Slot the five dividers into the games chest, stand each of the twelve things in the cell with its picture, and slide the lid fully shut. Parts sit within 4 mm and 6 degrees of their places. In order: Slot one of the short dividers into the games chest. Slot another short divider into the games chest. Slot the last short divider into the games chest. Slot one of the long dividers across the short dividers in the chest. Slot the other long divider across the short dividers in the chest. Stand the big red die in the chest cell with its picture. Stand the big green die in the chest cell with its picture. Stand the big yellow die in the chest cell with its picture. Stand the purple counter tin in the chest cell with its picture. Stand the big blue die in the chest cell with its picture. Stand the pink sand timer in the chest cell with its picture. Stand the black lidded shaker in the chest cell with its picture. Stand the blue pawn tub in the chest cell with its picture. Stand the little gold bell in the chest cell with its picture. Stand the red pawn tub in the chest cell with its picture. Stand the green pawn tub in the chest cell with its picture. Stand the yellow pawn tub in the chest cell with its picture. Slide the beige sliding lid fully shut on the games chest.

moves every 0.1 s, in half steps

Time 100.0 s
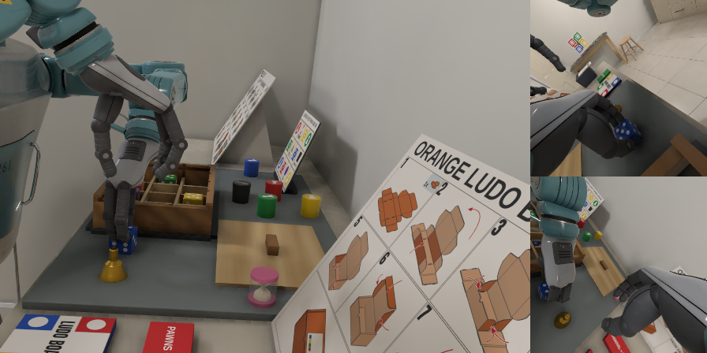C515 R464541397500600500591500542044t515518624i521576626m505577626e403528337 L453574426500600500499500600033t515478624i521430625m504430625e446526522

Lt501482495i500511497m500505498
Lt501484496m500506498
Lt501484496i499512497m500507498
L500494500
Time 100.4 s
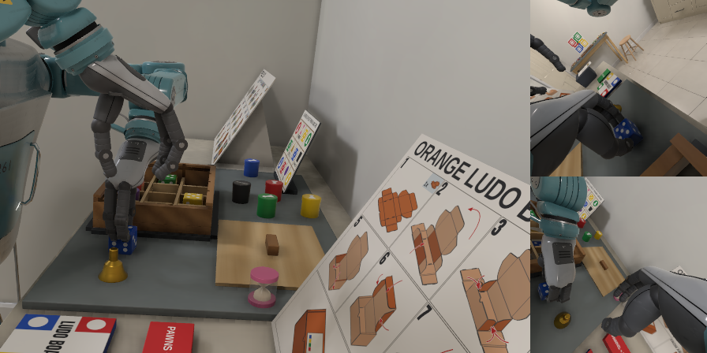C515 R464541397500600500591500542044t515518624i521576626m505577626e403528337 L453574427500600500499500600031t515477624i521431625m504430625e446526522

L499470502
L501444508
L504424531500498500500
L508420560
